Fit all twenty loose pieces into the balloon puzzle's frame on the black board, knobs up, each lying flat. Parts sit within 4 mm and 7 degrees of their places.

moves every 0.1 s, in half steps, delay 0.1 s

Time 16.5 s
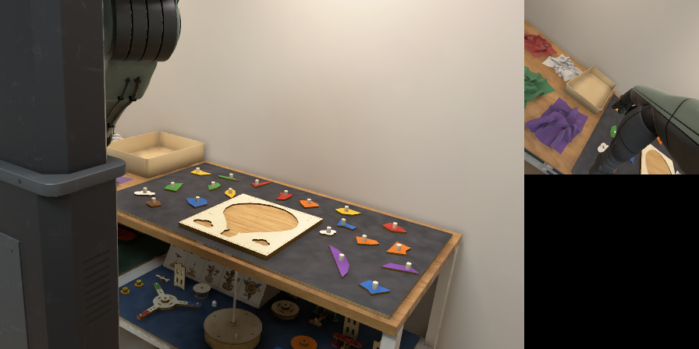C519 R387571601500600500551500586115t519487648i527625649m505626650r484626645e410571518

hold
Rm500498500
Ri497500500m500477498r500488501
Ri495500500m501448482r500451492
Ri493500499m502435455r502429465
Rm502452449r503439437
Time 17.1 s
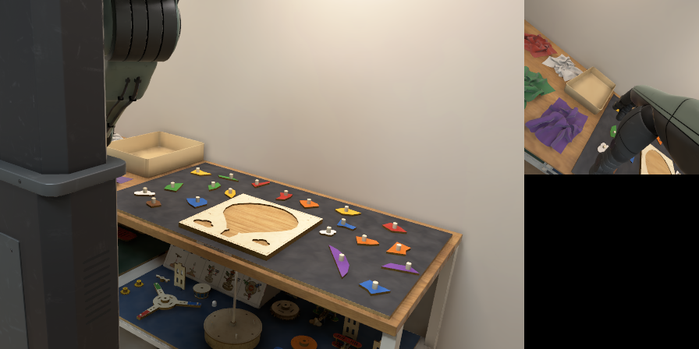C519 R387571601500600500551500586093t519487648i522624649m506574631r483578637e410571518

Rm502479463r503471444
hold
Rm501498492r500500491
Rm500499494
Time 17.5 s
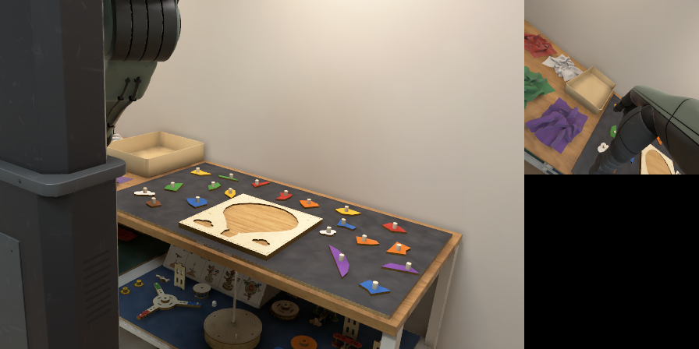C519 R387571601500600500551500586081t520487647i520621650m508553594r486549581e410571518

B503500505
B510500517
B518501532
R499502503 B524501542
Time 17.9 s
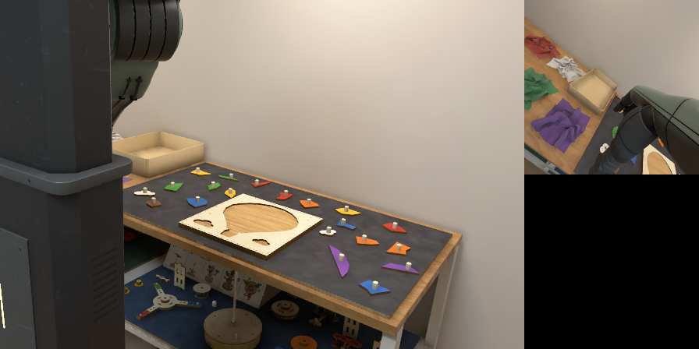C519 R380570601500600500546500589080t520487647i520621650m508552589r487548580e407571520

B525501544
B523501539
B517501529
B507500513
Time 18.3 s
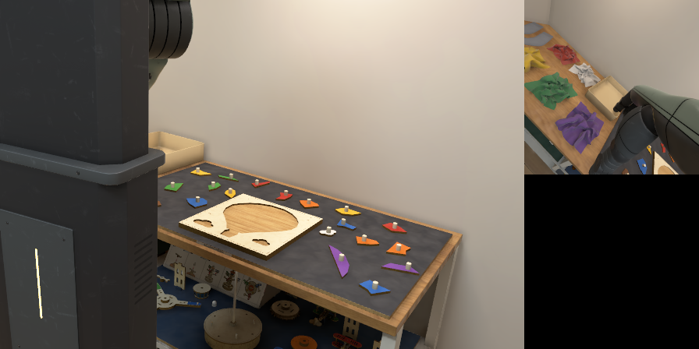C519 R365571602500600500536500593080t520487647i520621650m508552589r487548580e401570524

R502498499
hold
hold
R501502502
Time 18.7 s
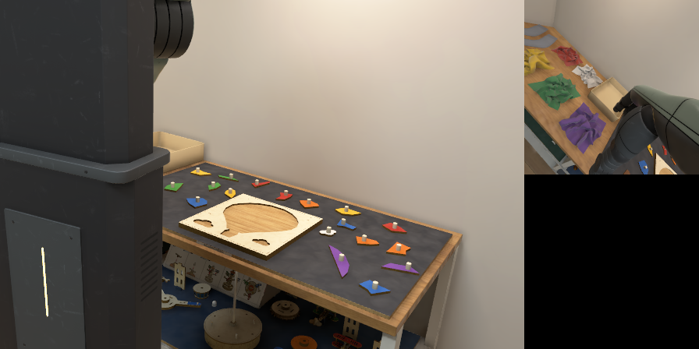C519 R365570601500600500535500594080t520487647i520621650m508552589r487548580e401570524

hold
hold
hold
R500496500
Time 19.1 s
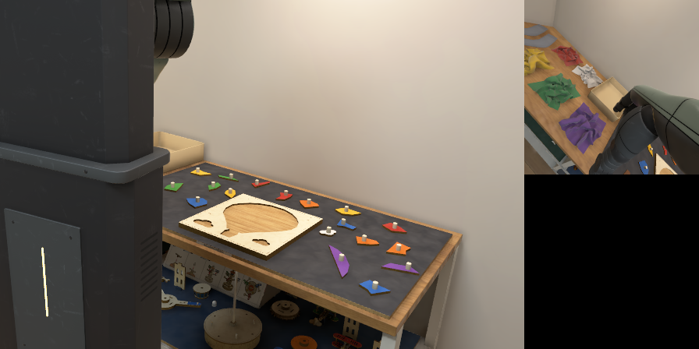C519 R365571601500600500535500594080t520487647i520621650m508552589r487548580e401571524

R500484500e500484500
R500468500e500466500
R502454499e500456500
R502450499e499454503
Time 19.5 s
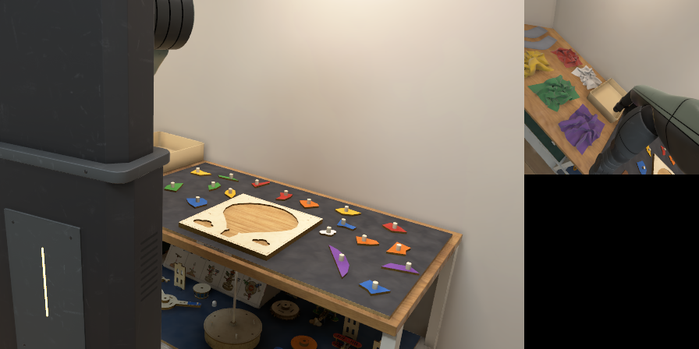C519 R365564601500600500535500594080t520487647i520621650m508552589r487548580e401564524

R500452500e498456501
R500462500e500460500
R500478500e502472496
hold
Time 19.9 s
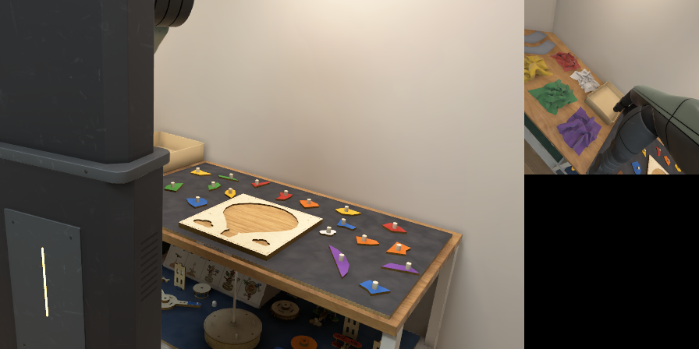C519 R365556601500600500535500594080t520487647i520621650m508552589r487548580e401556524

hold
hold
hold
hold
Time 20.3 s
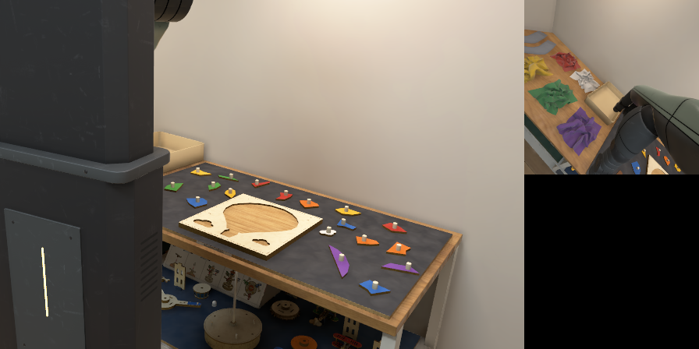C519 R365556601500600500535500594080t520487647i520621650m508552589r487548580e401556524

R510500506500502500500t500503501i500498500
R524504516500504500500t500506501i500494500
R559514540500510500500t500509501i500492500
R596522564500516500500t500511500i500493499
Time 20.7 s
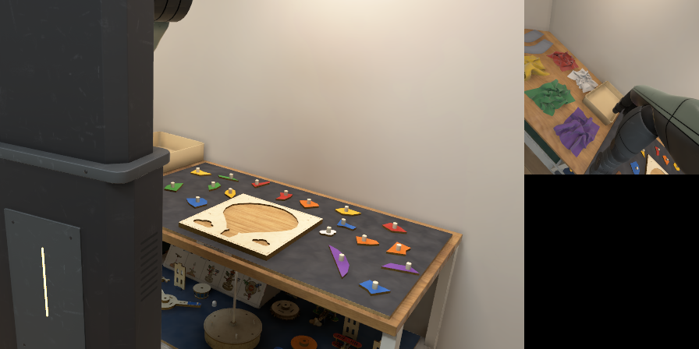C519 R371557606500600500539500592071t520493649i520613651m508552589r487548580e405556526

R637530581500522500500t500511500i500493499
R667538589500526500500t500511500i500492500
R682542582501528502500t499511500i499490500
R686542570502530499500t499511500i499489500
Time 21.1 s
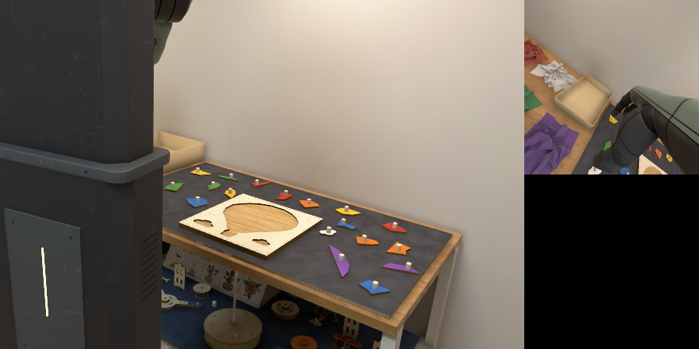C519 R405565625499600499556501583052t520506649i520604650m508552589r487548580e422559535

R686542554502532499500t500511500i500489500
R684540539502532499500t500510500i500489500
R682542524502530499500t500510500i500489500
R679542512502530499500t500509500i500489500
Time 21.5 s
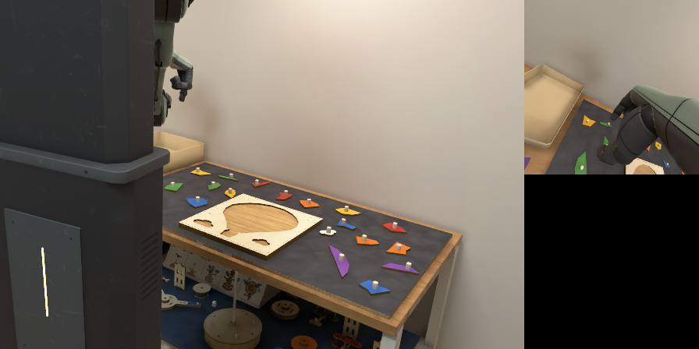C519 R446575635499600499573501568033t519519649i519590650m508552589r487548580e441561539

R674542499502530499500t500510500i501489500
R670542485501530497500t500510500i501489500
R665544472501530497500t501510500i501494500
R658542459501532497500t501500500
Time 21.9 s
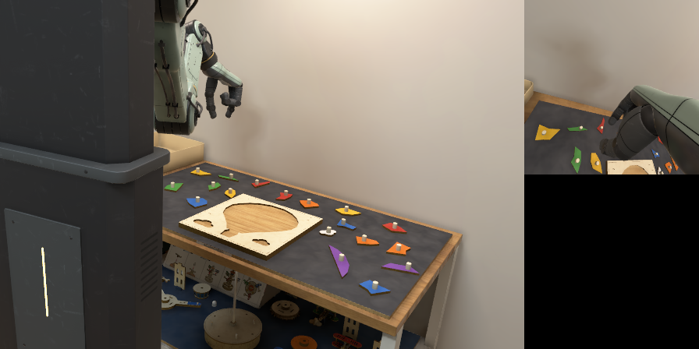C519 R484584633499600499587501549015t519531649i521577650m508552589r487548580e458565537

R650542447501532497500t501507498i502490497m500500499r500500498
R643544435501530497500t500501500i500498500m500501500r500500499
R634542424501530497500t499504500
R626542415502532499500t499502501m500500501r500500501
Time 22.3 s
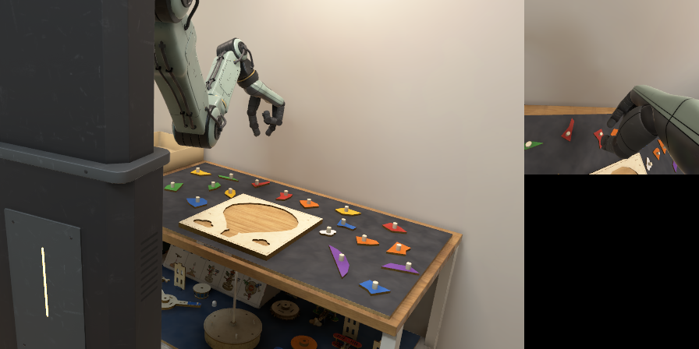C519 R516594619500600500596500527010t520534648i521574650m508553589r487548579e471571530

R616542405500530500500t500505499i500495499m500499500r501500500
R606542397499530498500t500502500i500501500m500500501r500500501
R594542388499530498500
R584544380499530498500
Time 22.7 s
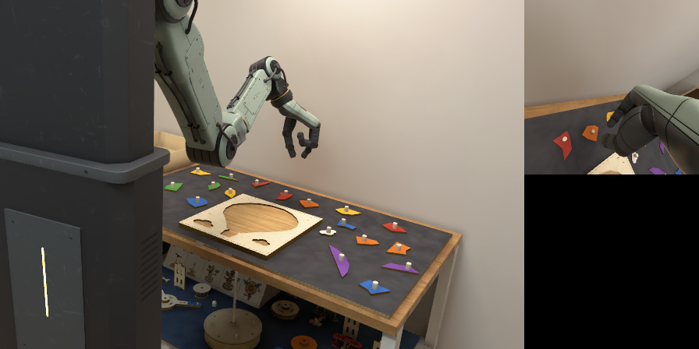C519 R540603597499600501600501505007t520537648i521574650m508553590r487548580e480578518

R576542373499530498500
R565542368499530498500
R552544362497532499500
R541542359497532499500
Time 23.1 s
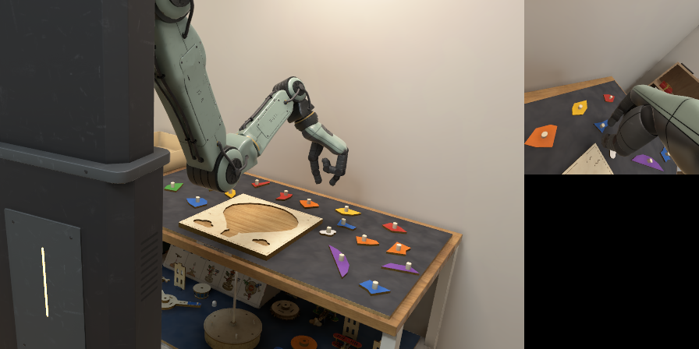C519 R556613568499600501598501481008t520537649i521576650m508553590r487548580e482586502

R529542354497530499500
R518542352497530499500
R506538354497530499500
R496530365497528499500
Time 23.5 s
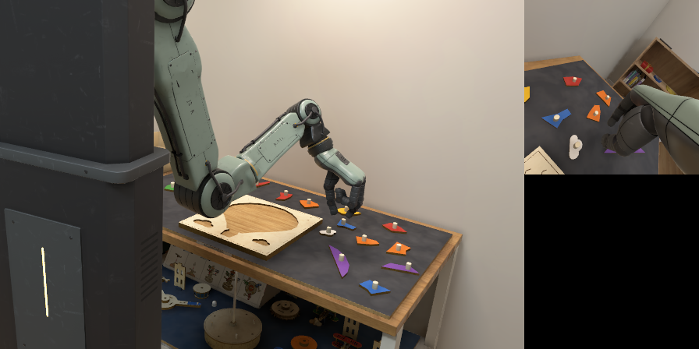C519 R561622536500600501591501459008t520537649i521576650m508553590r487548580e476593484

R491522391497522499500
R491514422497516499500
R493508457
R497506483
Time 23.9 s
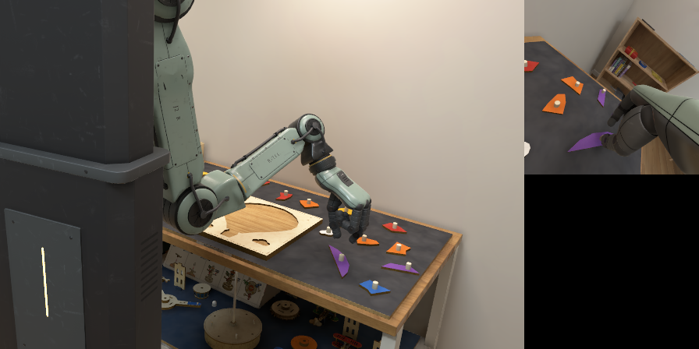C519 R560625517500600501586500448008t519537649i521576650m508553590r487548580e470596475

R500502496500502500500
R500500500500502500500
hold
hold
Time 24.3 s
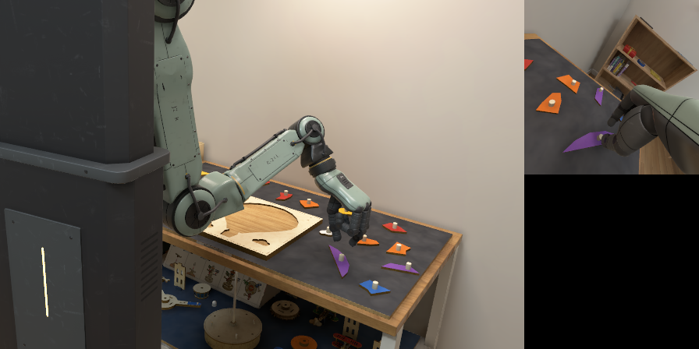C519 R560626517500600500585500448008t519537649i521576650m508553590r487548580e470596475

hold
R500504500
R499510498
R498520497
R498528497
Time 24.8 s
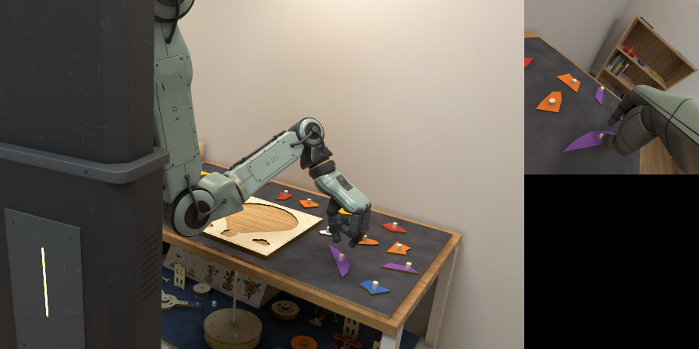C519 R559628516500600500585500448008t519537649i521576650m508553590r487548580e470596474

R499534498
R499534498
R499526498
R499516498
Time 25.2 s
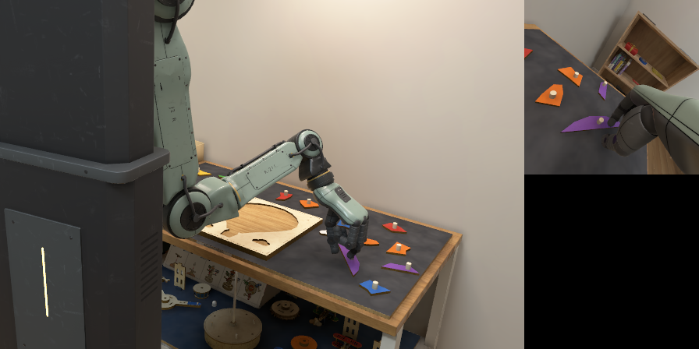C519 R559635516500600500585500448008t519537649i521576650m508553590r487548580e468596473

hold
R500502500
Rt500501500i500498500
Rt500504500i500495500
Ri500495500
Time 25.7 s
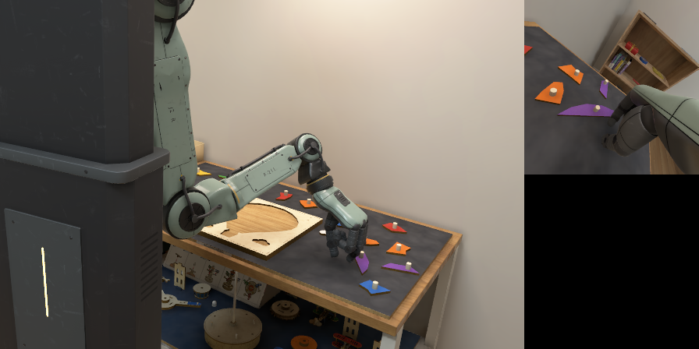C519 R559636516500600500585500448007t520537649i521575650m508553590r487548580e468596472

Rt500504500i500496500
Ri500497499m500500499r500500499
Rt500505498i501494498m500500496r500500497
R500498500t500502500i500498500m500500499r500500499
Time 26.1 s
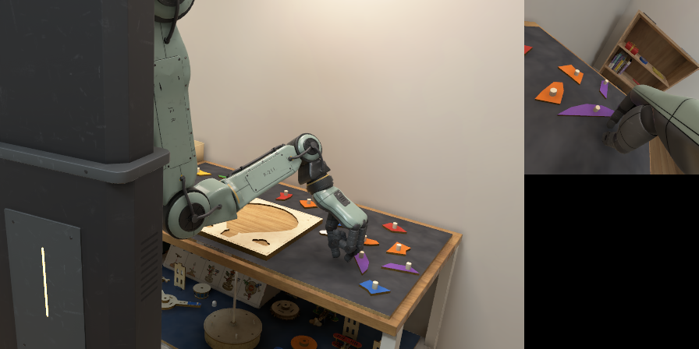C519 R559636516500600500585500448000t520542649i522569650m508553590r487548580e468596472

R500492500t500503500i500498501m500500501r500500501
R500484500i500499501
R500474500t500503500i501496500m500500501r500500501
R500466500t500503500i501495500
